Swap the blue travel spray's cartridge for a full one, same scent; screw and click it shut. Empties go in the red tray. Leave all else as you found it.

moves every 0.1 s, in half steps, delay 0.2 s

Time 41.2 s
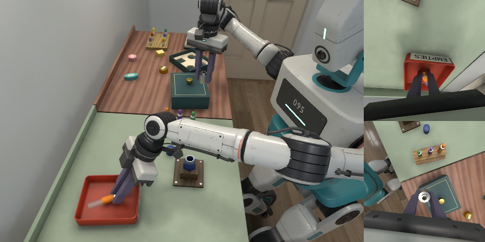C542 R525627455500600500415500553032e546594518 L460658350452586481537500407016e559589331

hold
hold
L500472500
L501442503504496500500
L507414514521480502500
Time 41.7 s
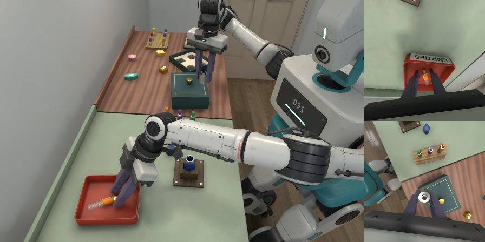C542 R525627455500600500415500553032e546594518 L460656350452586481537500407034e559588331

L514404528537460505500
L519406541548448505500
L525422554551444502500
L533448571552442500500
L541472587551442498500
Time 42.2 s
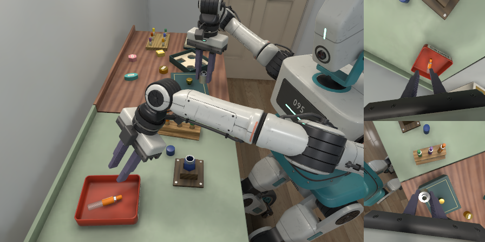C542 R525627455500600500415500553032e546594518 L463634357453588492563526427034e562581332

L545490598553442494500e515472506
L549500604551442492500
L552504607550442489500
L552504607549442486500
L552504607549442482500
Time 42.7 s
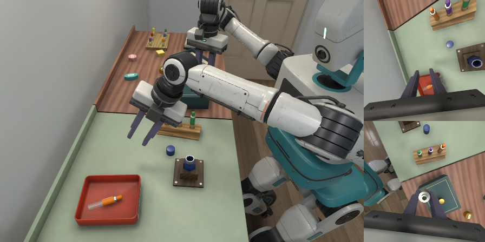C542 R525627455500600500415500553032e546594518 L477629386457590512590543496034e567573334

L552502607550440480500
L550504606549440477500
L548502601545444476500
L540502585537456479500e508486527
L529502560526468485500
